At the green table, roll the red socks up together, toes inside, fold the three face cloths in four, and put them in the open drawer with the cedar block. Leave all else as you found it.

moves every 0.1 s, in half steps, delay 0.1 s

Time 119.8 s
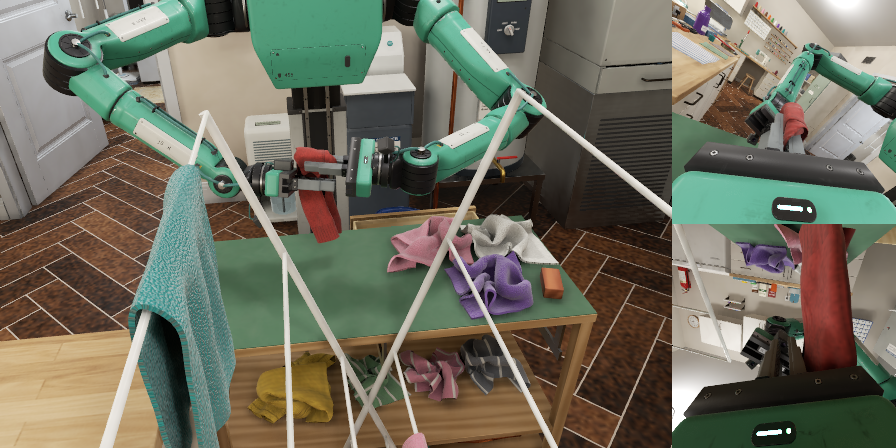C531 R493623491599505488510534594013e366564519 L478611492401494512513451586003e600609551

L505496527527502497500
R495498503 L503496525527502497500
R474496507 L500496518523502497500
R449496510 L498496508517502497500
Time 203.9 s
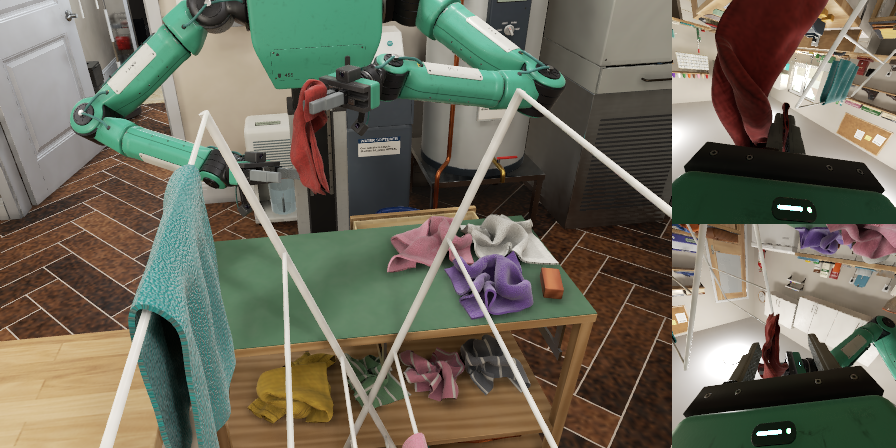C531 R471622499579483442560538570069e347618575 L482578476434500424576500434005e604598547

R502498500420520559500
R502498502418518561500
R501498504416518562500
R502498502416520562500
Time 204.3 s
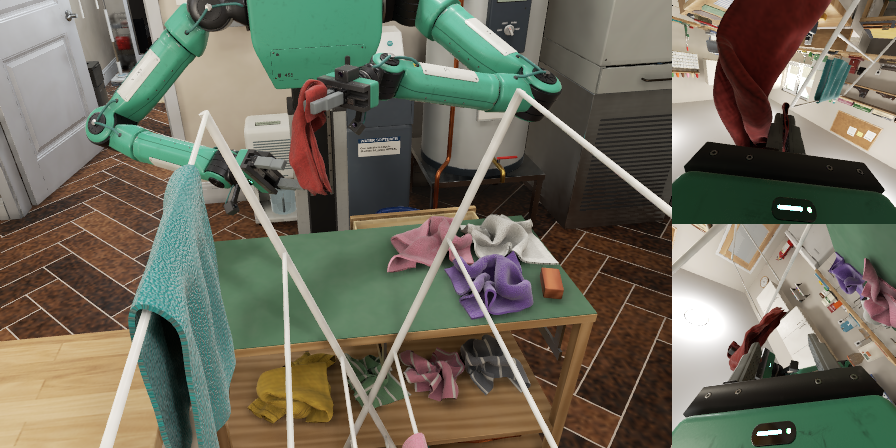C531 R471622498579482441537590523069e350624581 L482578476436500423577500436005e604598547

R504498503416520562500
R504498503418518561500
R502498502418518561500
R502498502416520562500
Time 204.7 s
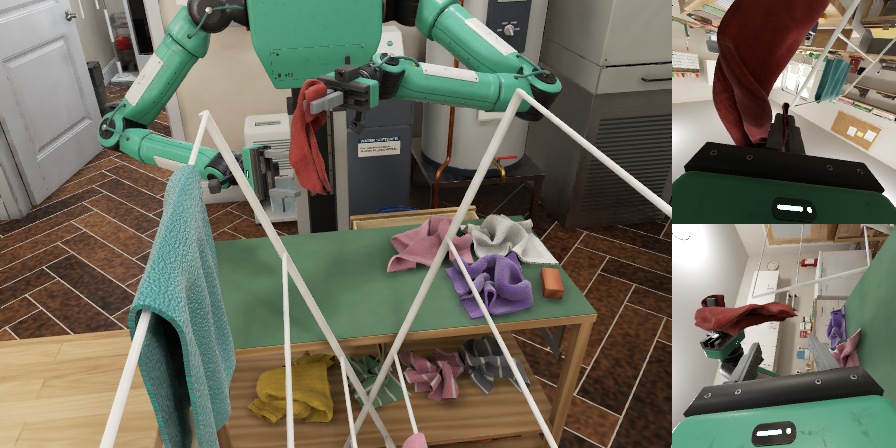C531 R471622498579483441490591460069e354629587 L482578476436500423577500436005e604598547

R502498502418520561500
R501496504418518561500
R500496502418518561500
R500500502420518559500
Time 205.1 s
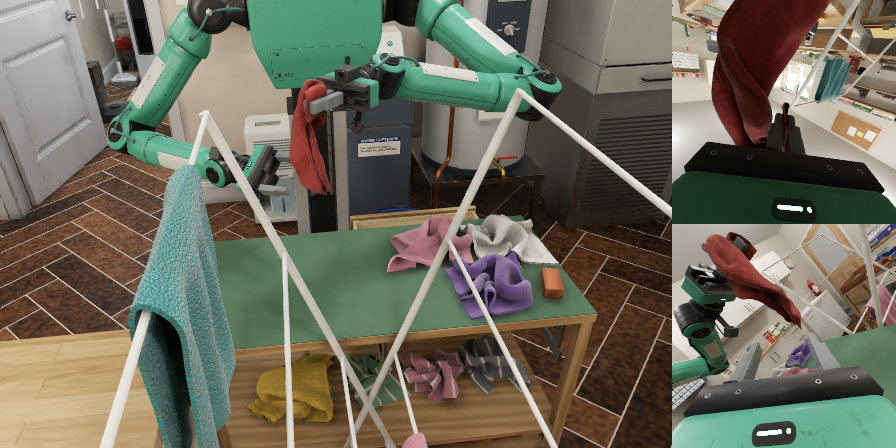C531 R471622499579483441450538422069e356632590 L482578476436500423577500436005e604598547

R502500502447512538500
R502498502481504512500
hold
hold
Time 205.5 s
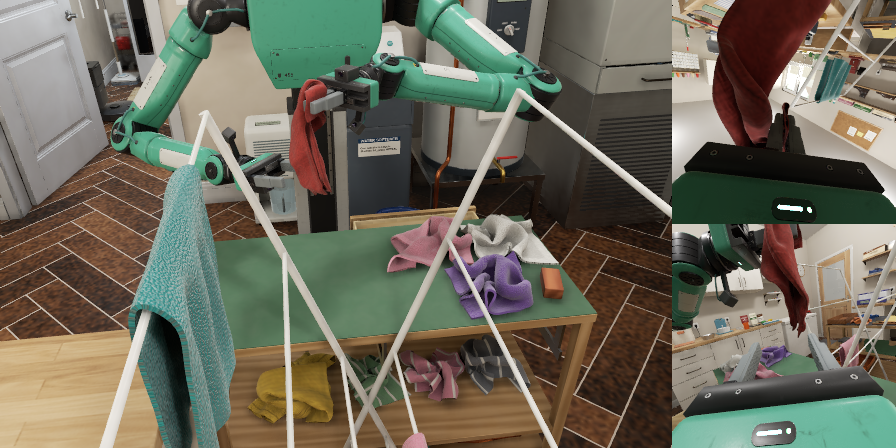C531 R471622498579482441440499420069e357633591 L482578476436500423577500436005e604598547

R510494480500500500496
R519490457500500500491
R523488446
R523488448
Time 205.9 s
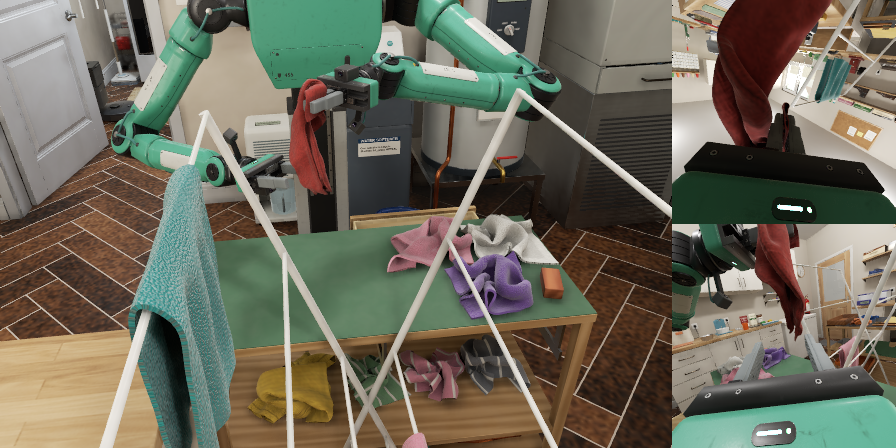C531 R474621492579482441440500420060e361634583 L482578476436500423577500436005e604598547

R531488457
R540488465
R545488470
R543488472
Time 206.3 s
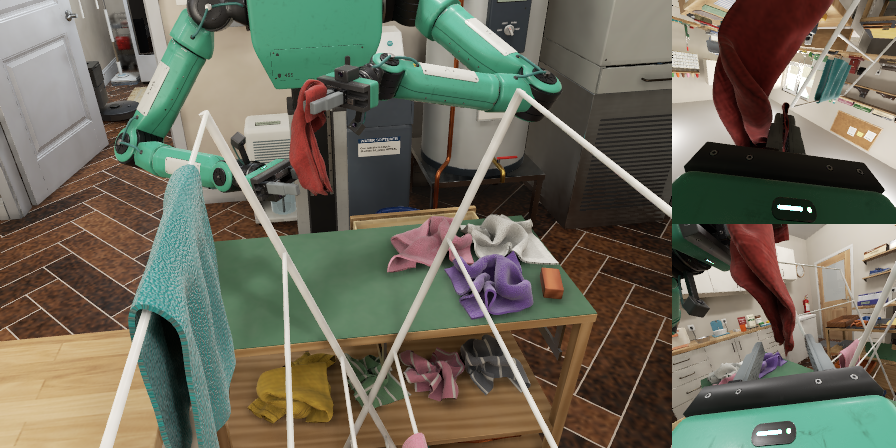C531 R481618482579482441440500420060e368636573 L482578476436500423577500436005e604598547

R526492483
hold
hold
R499498504
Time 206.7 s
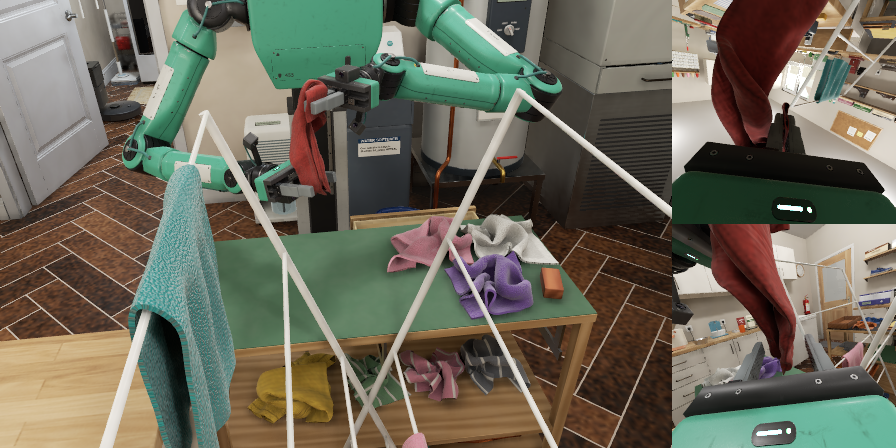C531 R486617479579482441440500420060e371637570 L483578476436500423577500436005e604598547

hold
hold
R500498502500500502460
R500498502500500500460
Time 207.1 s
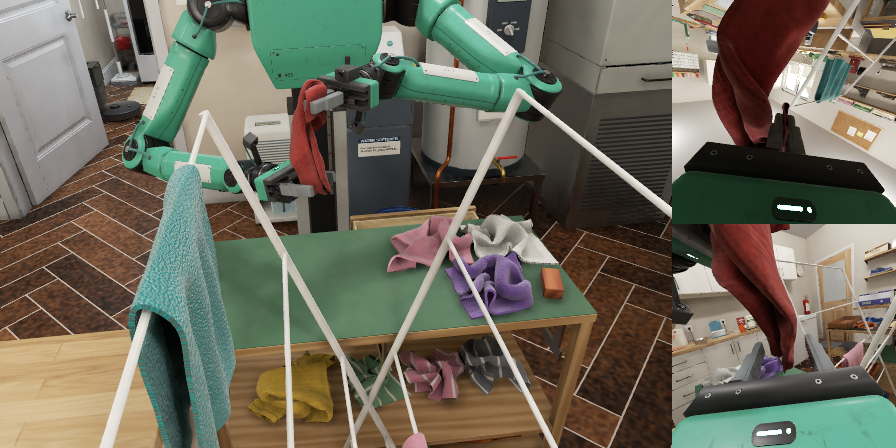C531 R486617479579483441440500420060e371637570 L483578476436500423577500436005e604598547

R499498504500500500460
R499498504500500500463
R500498502
hold
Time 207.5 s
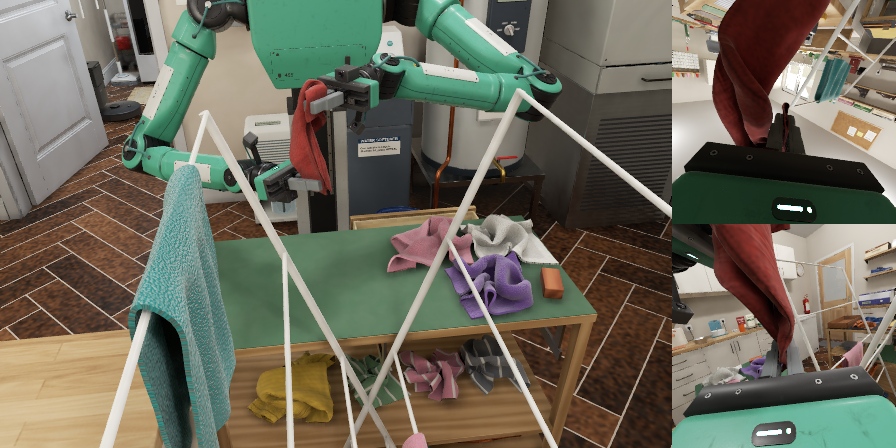C531 R486617479579483441440500420004e371637570 L482578476436500423577500436005e604598547

L500498502
hold
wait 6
R502498502509492498500 L505508524500510500500
R504498503519486496500 L509518545500522500500
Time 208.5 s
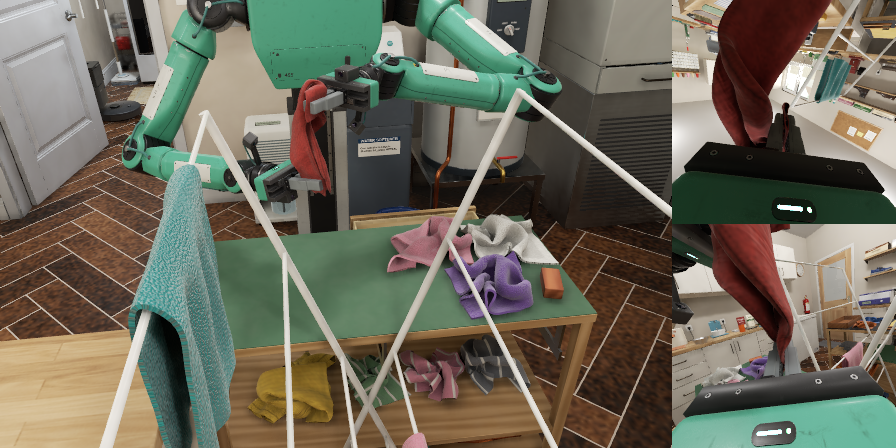C531 R486617479580483442442503419004e370635568 L483578478433500425575500433005e606598548

R505498503524482495500 L512522551500526500500
R507496504524482495500 L512520549500526500500
R506496501523482497500 L510520551498528500500
R504498503523482497500 L510522551498528500500
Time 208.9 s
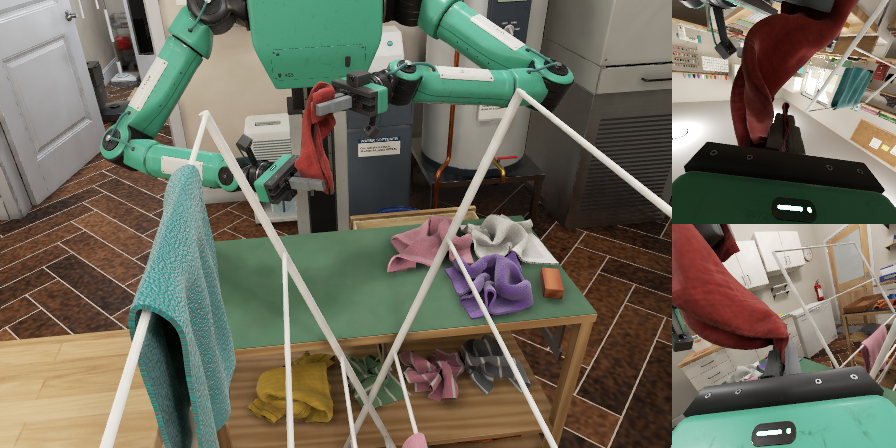C531 R488617479586489450453519414004e362624557 L485583489420500440560500420005e615595556

R504498503524482495500 L512522551500526500500
R505496503524482495500 L512520551500526500500
R505494503524482495500 L512522551500528500500
R503496505524482495500 L512522551500528500500
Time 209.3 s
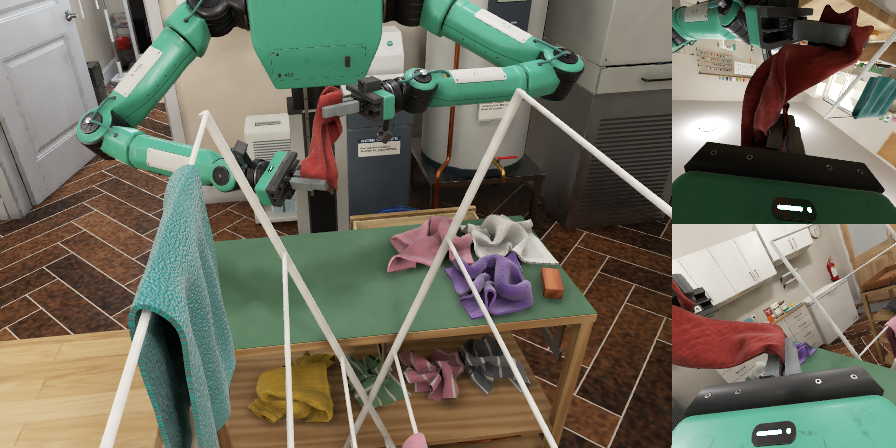C531 R489616479592493461466536413004e357609546 L488589500410500457543500410005e622590562

R503496505524482495500 L512520551500528500500
R504496503521482496500 L511520547500526500540
R502496502513488497500 L506512530500518500500
R500498502504496499500
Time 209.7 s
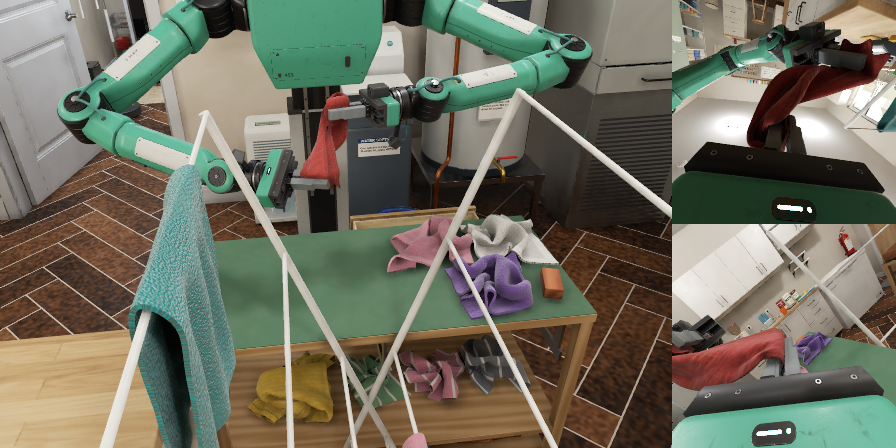C531 R490615479595495471477550416004e356596537 L490593508404499473527500404028e626585565

hold
R501496504502500500500 L503498507
R501498504510496500500 L523500515
R501498504519492498500 L546504524
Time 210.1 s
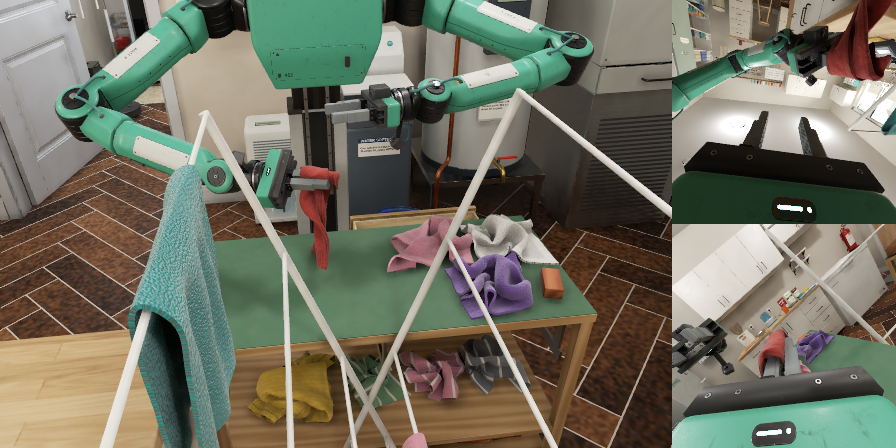C531 R490615479596496472478553418004e356595536 L492593510403500474526500403045e627584567

R501500504523490499500 L558504528
R501500504523490499500 L559504531
R499500504523490499500 L557504530
R499500506523490499500 L555504530
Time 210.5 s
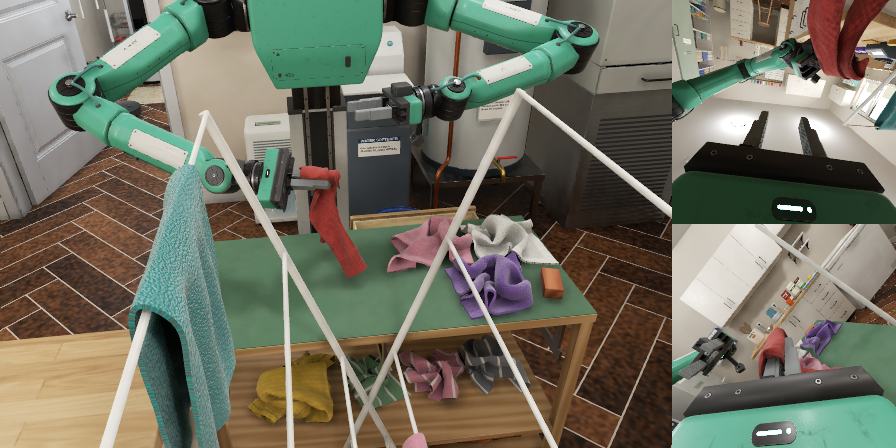C531 R490616480598499478484566427004e357586531 L505594516403500474526500403045e635580580

R499498506523490499500 L555506530
R499500504523490499500 L552506525500502500508
L530510502510506500500
R500498502504498499500 L507514475522510501515
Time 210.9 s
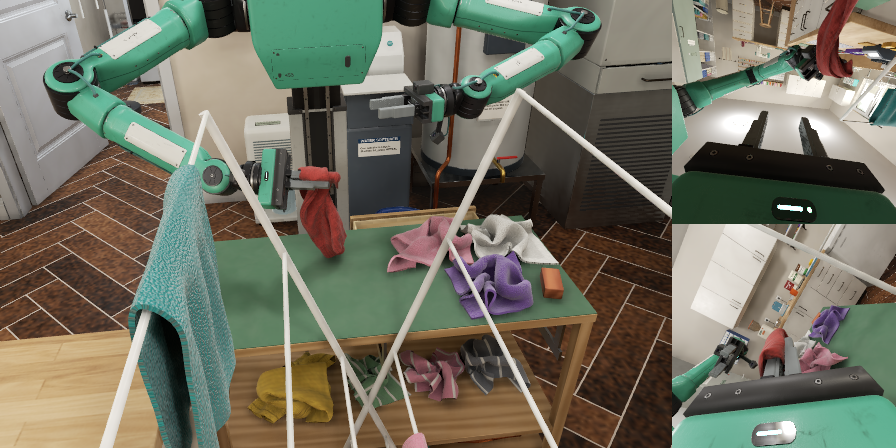C531 R490616481599500484490576436004e358580528 L515596520403500476524503403053e639575590

L494516460528514502500
L494516460528514502508
L496516462529512500500
L497516463529512500508
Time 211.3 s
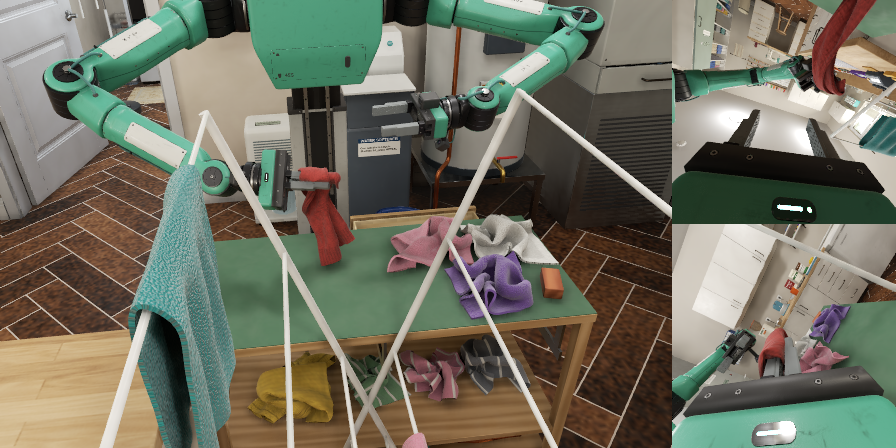C531 R490616480599500484490576436004e358580527 L515600510401504486515525404069e636573579

L497514463528514502500
L496514462528514502508
L496516462528512502500
L496516460528512502508
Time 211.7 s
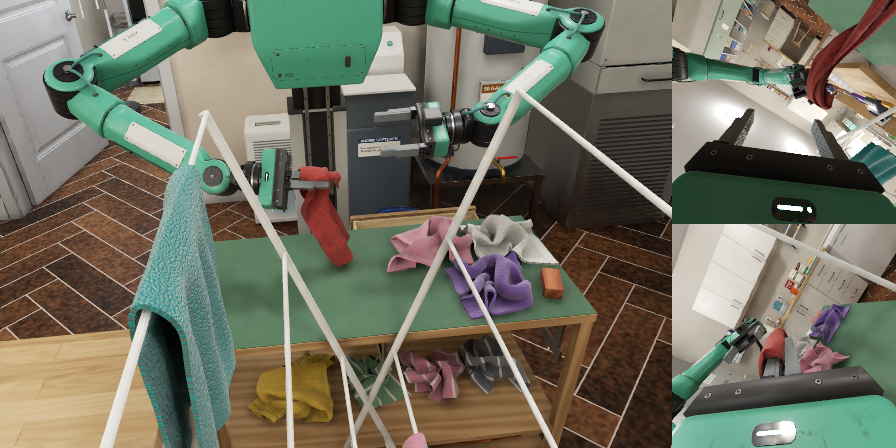C531 R490616480599500484490576436004e358580528 L514604502400504497505545411085e631573568

L496514460528512502500
L497514463529512500509
L497514463529512500500
L497512463528512502508
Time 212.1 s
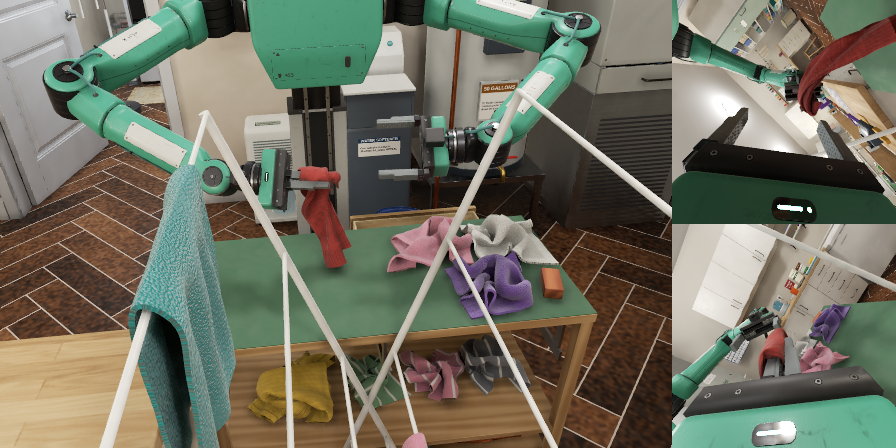C531 R490616480599500484490576436004e358580528 L514608493400503507496564423102e624573557

L497514463528514502500
L496514462528512502500
L492514468529506500500
L489514475529502496500
